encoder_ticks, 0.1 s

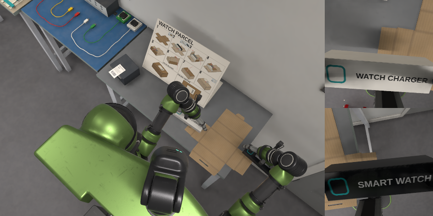R joints 5 5 117 43 -111 107, 483 -189 135, 8 -1 -100, -7 -100 1, 126, tips 0 -87 137, 12 87 138, -12 87 138. L joints 3 -2 125 43 -111 109, 434 171 132, 8 1 -100, 7 -100 0, 126, tips 0 88 137, 12 -86 138, -12 -86 138. Torso joints 617. Base. Camera -2 -26 1349, 30 25 -92, 65 -76 1
2109,2102,3385,2541,780,3267,126,0,-87,137,12,87,138,-12,87,138,2085,2022,3470,2540,785,3292,126,0,88,137,12,-86,138,-12,-86,138,617,0,0,2048

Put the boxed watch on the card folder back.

2132,2111,3346,2540,774,3239,126,0,-66,146,12,67,147,-12,69,146,2038,2026,3454,2527,808,3319,126,0,67,146,12,-71,144,-12,-71,145,617,0,0,2048
